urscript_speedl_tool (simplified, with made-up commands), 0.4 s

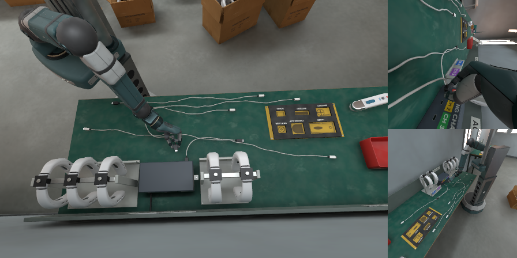R -118 919 238, 9 72 -68, 99 -2 11, 4, tips 15 34 124, 16 61 126, 7 45 63. Base. Camera 989, -3 94 33, 100 3 0

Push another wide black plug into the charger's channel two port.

speedl(in_tool([-0.004, -0.001, 0.098, 0.07, 0.00, 0.06]), a=5)
rq_move(255)
set_thumb([0.000, -0.016, 0.009])
set_index([-0.002, 0.014, 0.010])
set_middle([0.000, 0.000, 0.000])
set_base([0.000, 0.000, 0.000])
